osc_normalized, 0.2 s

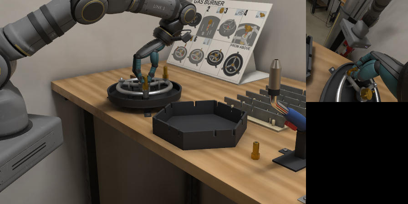R 366 -264 946, -7 2 -100, -56 83 5, 3, tips 13 31 104, 17 50 106, 3 44 104. Base. Camera -659 -649 1255, 89 32 -33, 33 -94 -2

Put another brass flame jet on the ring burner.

[0.002, 0.002, 0.003, 0.000, 0.000, -0.152, 1.00, 0.000, 0.000, 0.000, 0.000, 0.000, 0.000, 0.000, 0.000, 0.000, 0.000, 0.000, 0.000]
